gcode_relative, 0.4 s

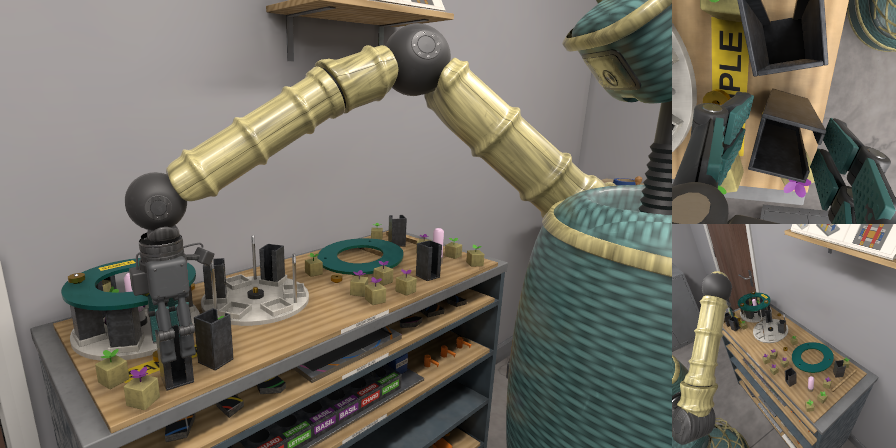R 664 294 969, 0 0 -100, -92 40 0, 64. Base. Camera 46 690 1362, 56 -78 -28, -81 -59 0

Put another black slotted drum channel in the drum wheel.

G91 G1 X-0.6 Y0.3 Z-0.4 A0.0 B0.0 C0.0 S38.7
